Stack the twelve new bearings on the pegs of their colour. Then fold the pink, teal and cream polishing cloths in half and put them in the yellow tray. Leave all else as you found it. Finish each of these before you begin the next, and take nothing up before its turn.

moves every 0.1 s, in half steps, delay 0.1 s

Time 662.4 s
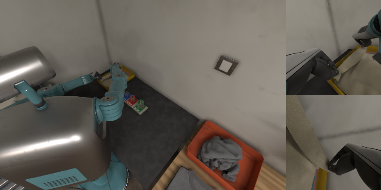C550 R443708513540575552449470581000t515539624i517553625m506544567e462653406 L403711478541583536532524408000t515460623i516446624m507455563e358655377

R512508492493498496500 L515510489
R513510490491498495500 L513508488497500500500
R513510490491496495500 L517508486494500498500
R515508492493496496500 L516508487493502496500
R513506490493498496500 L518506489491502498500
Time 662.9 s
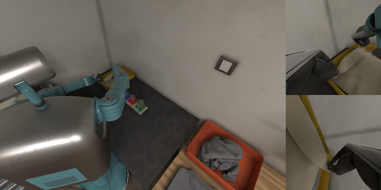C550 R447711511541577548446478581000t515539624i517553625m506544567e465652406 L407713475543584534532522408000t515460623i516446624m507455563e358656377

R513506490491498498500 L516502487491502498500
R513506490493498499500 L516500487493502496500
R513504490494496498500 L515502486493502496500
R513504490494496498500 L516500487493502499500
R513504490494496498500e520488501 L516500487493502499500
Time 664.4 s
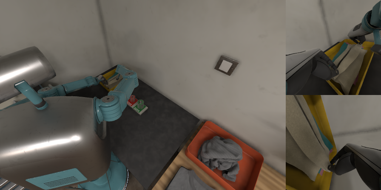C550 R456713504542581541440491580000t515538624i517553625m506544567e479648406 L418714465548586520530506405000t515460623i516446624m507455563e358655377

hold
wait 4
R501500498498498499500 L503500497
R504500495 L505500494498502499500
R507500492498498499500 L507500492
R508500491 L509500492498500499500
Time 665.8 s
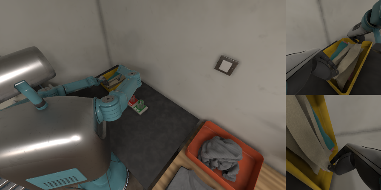C550 R458714501543581540438494578000t515538624i517553625m506544567e484647405 L421714462549586516529502404000t515460623i516446624m507455563e358655377

R508504494497498500500 L511502491498500499500
R507504492497498500500 L508504491497502497500
R504502495 L505502494
R501500498 L503500497
R501500498
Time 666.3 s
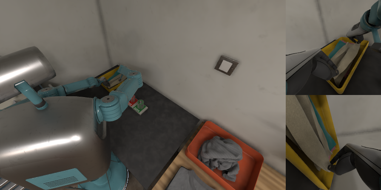C550 R460714499543582539437496577000t515538624i517553625m506544567e486647404 L424714459550586514528500404000t515460623i516446624m507455563e358656377

hold
hold
hold
hold
hold
R502502501 L500502500
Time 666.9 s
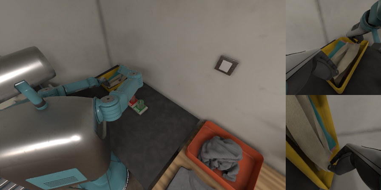C550 R460714499543582539437496577000t515538624i517553625m506544567e487647404 L424714459550586514528500404000t515460623i516446624m507455563e358656377

hold
R499506502 L500502500499500502500
R499508502498498499500 L500502500
R500510503497498500500 L502504501497500500500
R502508504 L499506502
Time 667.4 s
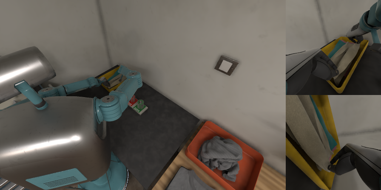C550 R460716500542582538436497577000t515538624i517553625m506544567e485647404 L424715459549586513528499404000t515460623i516446624m507455563e359656377

R503510503 L499506502497498500500
R502510501498498499500 L500504500497498500500
R500510503497498500500 L503504500497500500500
R500508503
R502506501 L499502502499500502500
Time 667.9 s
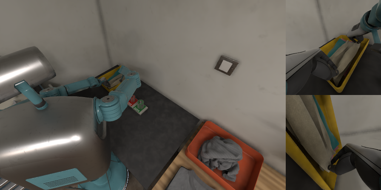C550 R461718500542583537435498576000t515538624i517553625m506544567e483648404 L424716459549586512528497404000t515460623i516446624m507455563e361656377

R502504501
hold
hold
hold
R499500502i500498499m500500501 L500500503t501493498i501505498m500500501
R497498503t501500500i500501500m500500502 L499500504t500498499i500501499m500500502
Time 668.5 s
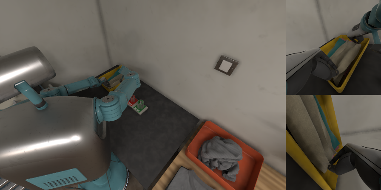C550 R461719500542583537435498576000t515538624i517553625m506544567e482649405 L424717460549587511528497404000t515460623i516446624m507455563e362655376

R496498505t500493501i499508501m500500502 L499500504t500507501i499493501m500501506
R495498506t500495501i499506501m500498505 L499498504i499494501m499501510
Rt500491500i499510500 L498498506t501512501i499489501
R496498505t500498500i500503500m500499503 L498500506t500504501i499496501
R496498505t500494500i499507500m500501502 L498500506t500507500i500493500m500500502
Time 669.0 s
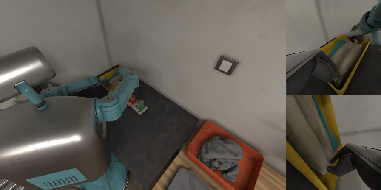C550 R460719502542583537435498576005t515531624i516562625m506542572e480649405 L423716461549587511528497404008t515469624i516437625m506456573e363655376

R496498505t500494500i499506500 L498500506
R497500503t500495500 Li500496500
R499500502t500498500i500501500 L502498501
R500496500t500498500i500502500 L500496500t500502500i499498500
R500492500t500497500i500503500 L500492500t500503500i499498500
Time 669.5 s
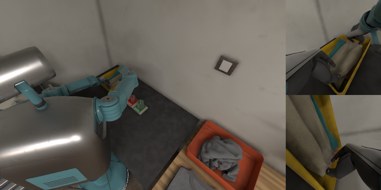C550 R459718502542583537435498576014t515526624i515568625m506543574e479649405 L423716462549587511528497404015t515474624i515432626m506456574e365654376

R498482499t500497500 L499484502t500503500i500497500
R497474497i500502500 L499476502
R497466497t500497500i500503500 L499470502503500500500t500503500i500497500
R497464497 L500466503504500501500
R497462497e516472503 L500464503
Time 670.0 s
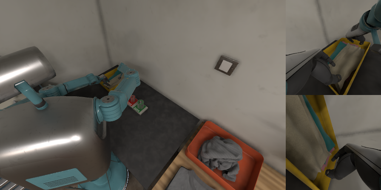C550 R459712502542583538435498576020t515522624i515572625m506543574e482646405 L423710462549587513528498404021t515478624i515428626m506456574e361653378

R497462497 L499464502502500501500
R494462498 L499462502504500501500
R494462495502502501500 L499464502504498501500
R494466495 L499468502504498501500e485480508
R495470496 L500472500504498501500
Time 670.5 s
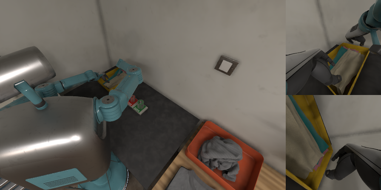C550 R457702501542583538436497577022t515521624i515573625m506543574e486640406 L423701463548587516529501404023t515479624i515427626m506456574e356650380

R496480499 L499480502
R497488500500502500500 L500488500
hold
R498498499 L500498500
hold
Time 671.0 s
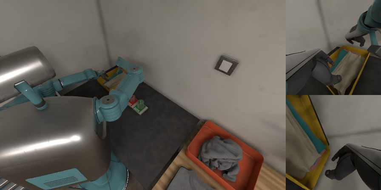C550 R457698501542583537437497577022t515521624i515573625m506543574e488637405 L423697463547587517530503405023t515479624i515427626m506456574e355647381

hold
R501496498t500497500i500503500 L501496498502500501500t500502500i500498500
R503490497502500501500 L500492497
R504480493t500494500i500505500 L500486494t500506500i500495500
R505470485500502503500t501497500i500502500 L499478492t501502500i500498500
